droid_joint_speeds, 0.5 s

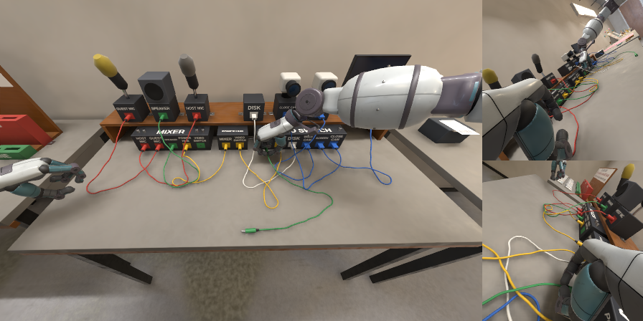R joints 136 45 -117 100 122 -40 -46, 734 -106 27, 3 0 -100, 14 99 0, 0, tips 24 46 133, 28 67 135, 9 55 82. L joints 110 103 -96 107 164 -44 -95, 549 511 67, 32 -39 -86, -53 68 -51, 9, tips 24 -38 133, 26 -79 135, 8 -54 93. Torso joints 326. Base. Head 0 45. Camera 247 0 479, 71 0 -71, 0 -100 0

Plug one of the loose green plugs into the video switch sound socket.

[-0.04, -0.04, 0.05, -0.09, 0.02, -0.04, -0.04, 1.00, 0.000, 0.000, 0.000, 0.000, 0.000, 0.000, 0.000, 0.000, 0.000, 0.00, 0.00, 0.00, 0.00, 0.00, 0.00, 0.00, 0.92, 0.000, 0.000, 0.000, 0.000, 0.000, 0.000, 0.000, 0.000, 0.000, 0.000, 0.000, 0.000, 0.000, 0.00, 0.00]
